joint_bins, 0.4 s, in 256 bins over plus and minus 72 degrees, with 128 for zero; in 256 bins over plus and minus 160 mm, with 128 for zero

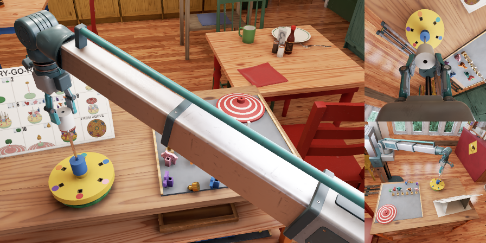R joints 43 104 244 250 0 -104 0, 722 -634 1144, 0 0 -100, -69 -73 0, 42. Torso joints 643. Base. Camera 526 73 1649, -13 -77 -63, -98 18 -1

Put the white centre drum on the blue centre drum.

128 127 127 127 128 129 128 87 128 128 128 128
